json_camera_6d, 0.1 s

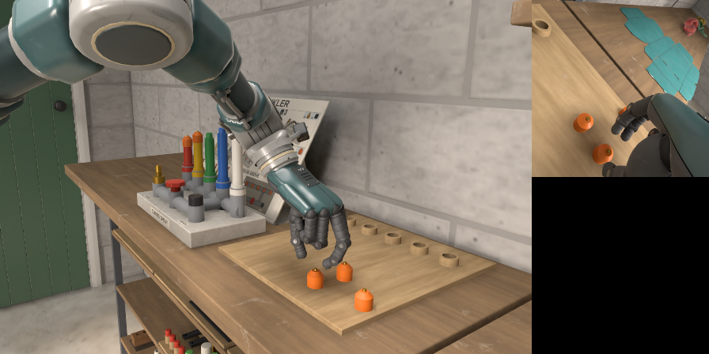R 75 116 657, 0 97 23, 79 14 -60, 34, tips 15 22 125, 24 71 125, 7 71 125, -10 40 66, -22 39 59. Base. Camera 322, 0 -97 -23
{"arm": {"position": [0.075, 0.116, 0.657], "rotation": [0.613, -0.180, 0.770, 0.790, 0.136, -0.597], "gripper": 0.034, "thumb": [0.015, 0.022, 0.125], "index": [0.024, 0.071, 0.125], "middle": [0.007, 0.071, 0.125], "ring": [-0.010, 0.040, 0.066], "little": [-0.022, 0.039, 0.059]}, "base": [0.000, 0.000, 0.000]}

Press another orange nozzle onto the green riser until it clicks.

{"arm": {"position": [0.075, 0.129, 0.660], "rotation": [0.612, -0.180, 0.770, 0.791, 0.136, -0.597], "gripper": 0.034, "thumb": [0.015, 0.022, 0.125], "index": [0.024, 0.071, 0.125], "middle": [0.007, 0.071, 0.125], "ring": [-0.010, 0.040, 0.066], "little": [-0.021, 0.039, 0.059]}, "base": [0.000, 0.000, 0.000]}
